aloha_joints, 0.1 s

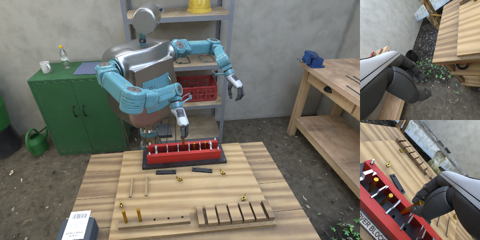R joints 95 20 -108 123 56 -103 138, 396 -95 1019, 1 0 -100, 84 -54 1, 4, tips 15 36 124, 22 55 126, 3 55 126. L joints 48 80 -51 131 52 -66 54, 421 331 1056, 0 0 -100, -100 0 0, 23, tips 15 -28 124, 22 -66 125, 5 -66 125. Torso joints 395. Base. Camera 1002 -763 1716, -57 60 -56, 74 67 -3
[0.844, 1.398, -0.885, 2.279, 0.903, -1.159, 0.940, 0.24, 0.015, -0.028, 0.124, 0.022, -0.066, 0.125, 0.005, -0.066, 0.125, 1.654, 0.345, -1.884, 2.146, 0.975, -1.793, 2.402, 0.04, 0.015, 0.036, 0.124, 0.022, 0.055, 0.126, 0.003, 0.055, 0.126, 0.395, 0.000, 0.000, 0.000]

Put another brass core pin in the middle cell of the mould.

[0.845, 1.398, -0.885, 2.279, 0.903, -1.159, 0.940, 0.25, 0.015, -0.028, 0.125, 0.022, -0.066, 0.125, 0.005, -0.067, 0.125, 1.600, 0.307, -1.940, 2.109, 0.904, -1.797, 2.430, 0.00, 0.016, 0.044, 0.122, 0.021, 0.050, 0.124, 0.004, 0.052, 0.124, 0.395, 0.000, 0.000, 0.000]
